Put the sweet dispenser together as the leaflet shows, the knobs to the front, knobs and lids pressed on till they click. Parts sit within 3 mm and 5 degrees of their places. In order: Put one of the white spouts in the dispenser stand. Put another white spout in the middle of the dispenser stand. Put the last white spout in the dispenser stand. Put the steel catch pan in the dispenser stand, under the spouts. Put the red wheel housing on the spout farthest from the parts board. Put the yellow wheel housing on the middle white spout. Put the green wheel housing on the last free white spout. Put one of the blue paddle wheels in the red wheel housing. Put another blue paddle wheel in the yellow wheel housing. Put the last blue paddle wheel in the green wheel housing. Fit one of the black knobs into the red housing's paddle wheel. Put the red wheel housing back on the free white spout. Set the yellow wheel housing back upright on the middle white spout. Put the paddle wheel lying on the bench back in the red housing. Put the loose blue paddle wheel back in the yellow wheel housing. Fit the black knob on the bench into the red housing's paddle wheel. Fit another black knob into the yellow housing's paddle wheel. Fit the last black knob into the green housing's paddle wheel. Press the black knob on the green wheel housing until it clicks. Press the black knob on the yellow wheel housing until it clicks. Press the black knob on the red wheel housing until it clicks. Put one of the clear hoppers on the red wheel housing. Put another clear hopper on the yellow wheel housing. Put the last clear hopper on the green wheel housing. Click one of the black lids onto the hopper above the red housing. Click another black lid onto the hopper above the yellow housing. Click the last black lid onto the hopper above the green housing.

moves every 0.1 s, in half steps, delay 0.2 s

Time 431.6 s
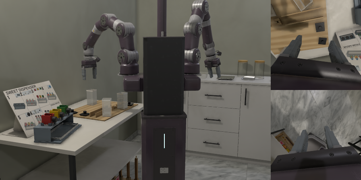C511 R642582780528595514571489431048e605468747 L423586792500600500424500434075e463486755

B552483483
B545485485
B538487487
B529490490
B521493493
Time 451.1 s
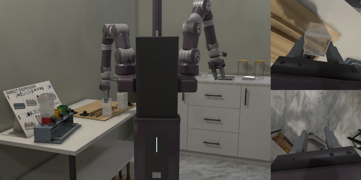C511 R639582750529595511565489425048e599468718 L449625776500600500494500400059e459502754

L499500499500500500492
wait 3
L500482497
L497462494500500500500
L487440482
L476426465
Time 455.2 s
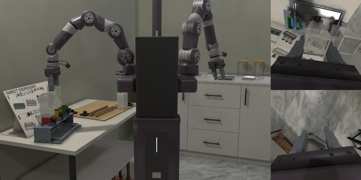C511 R639582750529595511565489425048e599468718 L382587687500600500482500402058e435485696

L506524500
L503520500
L501516501
L500514500
hold
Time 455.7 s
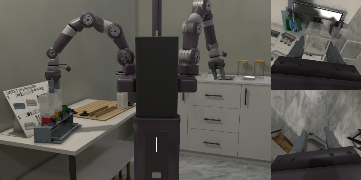C511 R639582750529595511565489425048e599468718 L383592687500600500482500402058e433487695

hold
L503502500
hold
L501502501499498501513
L501500501500500500500
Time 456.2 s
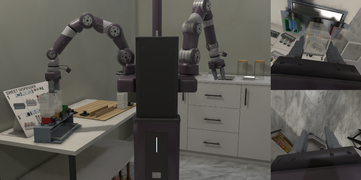C511 R639582750529595511565489425048e599468718 L383593687500600500482500402058e432488695

L500494500
L500476500
L503460500
L504448501
L506442506
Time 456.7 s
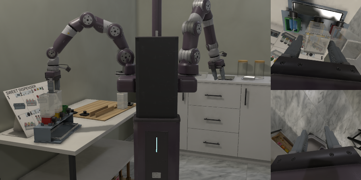C511 R639582750529595511565489425048e599468718 L382589687500600500482500402071e434486695

L516440524
L533442547501502499503
L547452569
L557468585499504499500
L561482595499506499500
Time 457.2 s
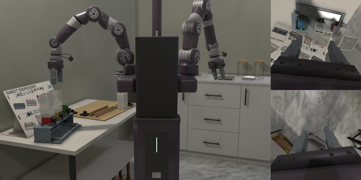C511 R639582750529595511565489425048e599468718 L388575696500600500481500402074e445476700

L564492597501506499500
L563498596503506497500
L563504593503506497500
L564508595501506499500
L565508596501508499500
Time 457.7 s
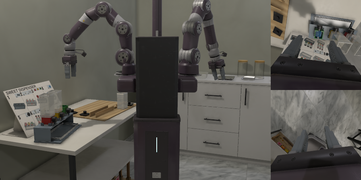C511 R639582750529595511565489425048e598468718 L404573721500600499476499403074e457471709

L564510597501508499500
L563514596504508499500
L563516596504508499500
L564516595503508497500
L563518593503508497500
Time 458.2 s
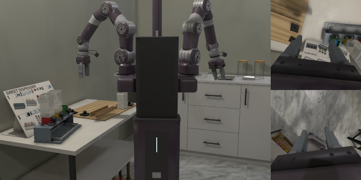C511 R639582750529595511565489425048e599468718 L421576746499600499469499405074e463471718

L563520596503508497500
L563524593501508499500
L561524595503508500500
L563526593504508499500
L563526593503508497500
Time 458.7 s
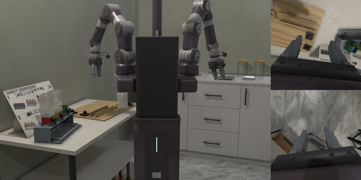C511 R639582750529595511565489425048e599468718 L436581770499600499463498407074e465474731

L561528592503508497500
L561532592503508500500
L560534590503508500500
L560536590503508497500
L558538589503506497500
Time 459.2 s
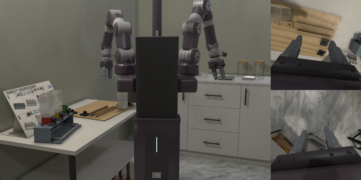C511 R639582750529595511565489425048e599468718 L452589794499600499456498410074e469483748

L558542589503506500500
L558546586503506500500
L555552583503506497500
L551560576503506497500
L544566566
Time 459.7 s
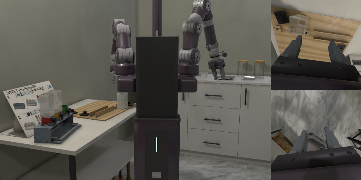C511 R640582750529595511565489425048e599468718 L467601817500600499451499413074e475498765

L531560545503502500500
L517552525
L507530510
hold
hold
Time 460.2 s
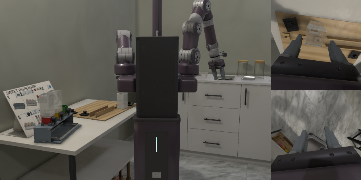C511 R639582750529595511565489425048e599468718 L474614828500600499450499414074e479513774

hold
hold
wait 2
L499498496
hold
hold
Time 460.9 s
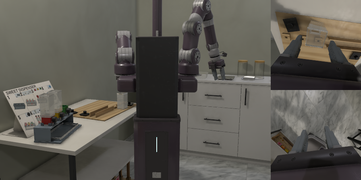C511 R639582750529595511565489425048e599468718 L474615828500600500450500414074e478513774

hold
L497512500
L496524501
L496532501
L497534500
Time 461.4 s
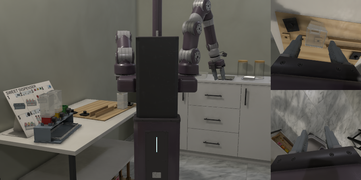C511 R640582750529595511565489425048e599468718 L474616828500600499450500414074e478515775

L499530499
L500522497
L501516499
L501512499
L499504499
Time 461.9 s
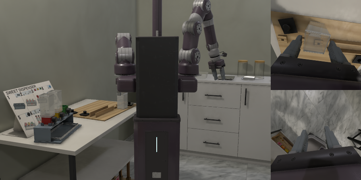C511 R639582750529595511565489425048e599468718 L474624828500600499450500414074e478520777

hold
hold
hold
L500498497500502500477
hold
hold
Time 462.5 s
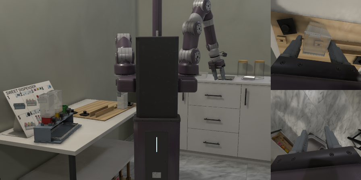C511 R639582750529595511565489425048e599468718 L474625828500600500449500414074e478521777

hold
hold
L499498499500500500492
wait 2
L499482496
L496464493
L486442480
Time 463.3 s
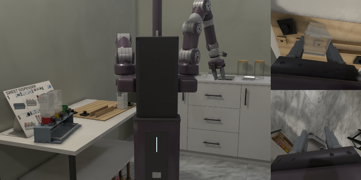C511 R639582750529595511565489425048e599468718 L474624828500600500449500414058e478520776

L474430463500498500500
L462426445
L452434432497496500500
L446438427497494500500
L443446424497494500500
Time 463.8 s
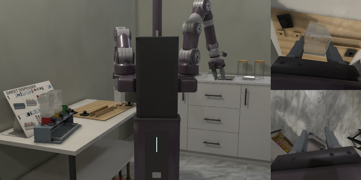C511 R640582750529595511565489425048e599468718 L466608818500600501450501413058e474502767

L440450421499492501500
L439454420499492501500
L440456418499492501500
L439460417497492500500
L439462417497492500500
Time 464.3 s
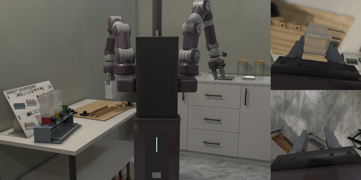C511 R639582750529595511565489425048e599468718 L451595798500600501456501410058e467487752

L439464417499492501500
L437466415499492501500
L437468413499490501500
L437470413499490501500
L436470414499490501500
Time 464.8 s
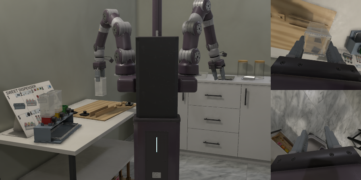C511 R639582750529595511565489425048e599468718 L435587776500600501463501407058e462478736

L435472413497492500500
L435476413497492500500
L436478411499492501500
L436480414499492501500
L436482414497492503500
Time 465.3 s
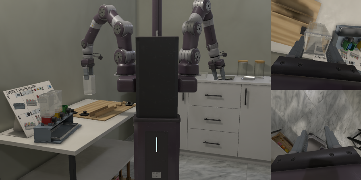C511 R639582750529595511565489425048e599468718 L418580754501600501470501405058e458474723

L435484413497492503500
L433488411499492501500
L435494413497492500500
L433498411499492501500
L436506411499494501500
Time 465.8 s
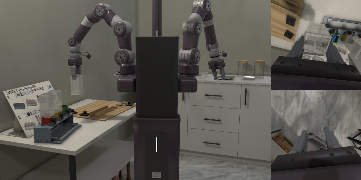C511 R639582750529595511565489425048e599468718 L402577732501600501477501403058e451474715

L440520418497496503500
L446532427497496503500
L462540448
L479538470499498501500
L493524490
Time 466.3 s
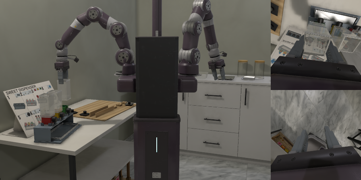C511 R639582750529595511565489425048e599468718 L388583713500600501481501402058e440480708

hold
hold
L501498499
L501500499
L501510499
